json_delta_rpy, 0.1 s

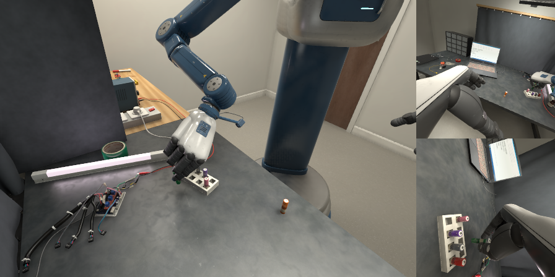R 600 -477 68, 14 -55 -82, 99 15 6, 1, tips 21 48 177, 23 79 179, 9 62 94, -13 58 83, -30 58 75. L 510 118 226, -8 -73 -68, -99 16 -5, 136, tips 21 15 175, 30 -148 177, 6 -149 178, -18 -150 173, -40 -147 146. Camera 1051 -296 515, -82 -16 -56, -20 98 1

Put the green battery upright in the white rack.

{"right": {"position": {"x": 7.4, "y": 4.8, "z": -0.5}, "rotation": {"roll": 3.6, "pitch": 0.8, "yaw": 0.7}, "grip": 0.00}}
